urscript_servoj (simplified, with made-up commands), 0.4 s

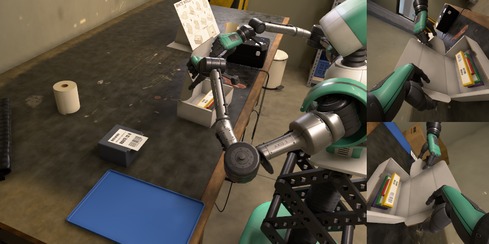R joints 88 65 -71 113 90 -40 -31, 562 -138 191, 52 11 -85, 29 91 30, 35, tips 14 5 124, 15 68 125, 6 43 74, -10 41 66, -22 39 60. L joints 63 47 -42 114 68 -58 -23, 561 82 189, 53 -10 -85, -30 91 -29, 33, tips 14 -7 124, 15 -67 125, 6 -43 74, -10 -40 66, -21 -39 60. Torso joints 223. Base. Camera 117 1040 748, 36 -73 -59, -88 -48 5
right: servoj([1.5367, 1.1422, -1.2354, 1.9718, 1.5704, -0.7046, -0.5368])
right: rq_move(161)
right: set_thumb([0.014, 0.005, 0.124])
right: set_index([0.015, 0.068, 0.125])
right: set_middle([0.006, 0.043, 0.074])
right: set_ring([-0.010, 0.041, 0.066])
right: set_little([-0.022, 0.039, 0.060])
left: servoj([1.1071, 0.8211, -0.7267, 1.9924, 1.1826, -1.0099, -0.4025])
left: rq_move(168)
left: set_thumb([0.014, -0.007, 0.124])
left: set_index([0.015, -0.067, 0.125])
left: set_middle([0.006, -0.043, 0.074])
left: set_ring([-0.010, -0.040, 0.066])
left: set_little([-0.021, -0.039, 0.060])
set_torso([0.223])
set_base([0.000, 0.000, 0.0000])

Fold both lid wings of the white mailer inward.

right: servoj([1.5359, 1.1121, -1.2215, 1.9417, 1.6709, -0.7666, -0.6679])
right: rq_move(175)
right: set_thumb([0.015, 0.007, 0.124])
right: set_index([0.015, 0.060, 0.125])
right: set_little([-0.021, 0.039, 0.060])
left: servoj([1.1351, 0.8001, -0.7367, 1.9581, 1.2828, -1.0555, -0.5095])
left: rq_move(181)
left: set_thumb([0.016, -0.010, 0.124])
left: set_index([0.015, -0.059, 0.126])
left: set_middle([0.006, -0.044, 0.075])
left: set_ring([-0.010, -0.041, 0.066])
left: set_little([-0.021, -0.039, 0.059])
set_base([0.000, 0.000, -0.0006])
